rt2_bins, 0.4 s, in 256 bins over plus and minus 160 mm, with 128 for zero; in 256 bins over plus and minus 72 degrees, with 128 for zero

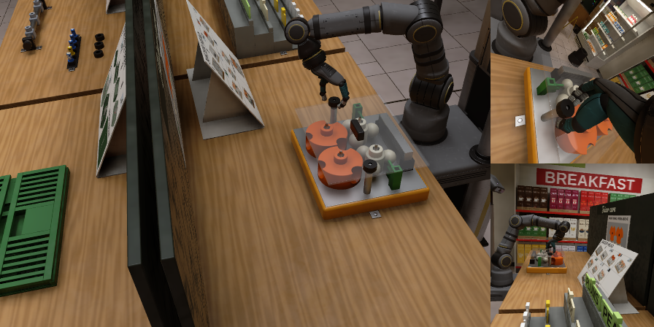R 371 37 141, 0 0 -100, -66 75 0, 39, tips 12 13 105, 17 65 105, 4 65 105. Base. Camera 757 1114 949, -9 -74 -67, -98 19 -8

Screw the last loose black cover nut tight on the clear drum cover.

0 128 128 128 128 128 112 175 128 134 128 128 122 128 128 122 128 128 128 128
